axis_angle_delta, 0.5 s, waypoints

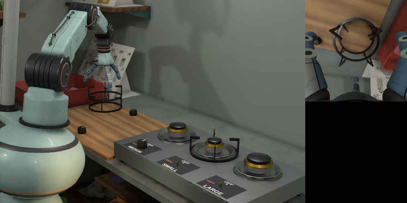R 474 459 138, 0 0 -100, 30 95 0, 142, tips 0 -98 137, 85 49 136, -85 49 136. Base. Camera -638 -1339 673, 59 75 -29, 79 -61 1

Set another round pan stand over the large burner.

position: 0.1 -0.1 -2.2; rotation: 0.08 -0.06 1.00 0.5; thumb: 0.0 0.1 -0.1; index: 0.0 0.0 0.0; middle: 0.0 0.0 0.0
